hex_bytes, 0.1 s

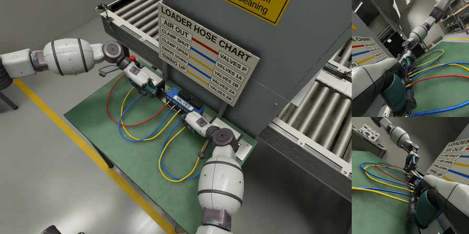R 100 855 458, -22 91 35, -53 -41 74, 0, tips 24 49 133, 29 63 134, 9 56 78. L -81 805 587, 37 92 -15, -76 39 51, 9, tips 24 -37 134, 26 -79 135, 9 -54 93. Base. Camera 1746, 5 86 51, 100 -6 0

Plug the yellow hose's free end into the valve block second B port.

8227F37FB800800800FFF800800800800800800800800800800800800800800800EC3800800800800800800800800800800800800
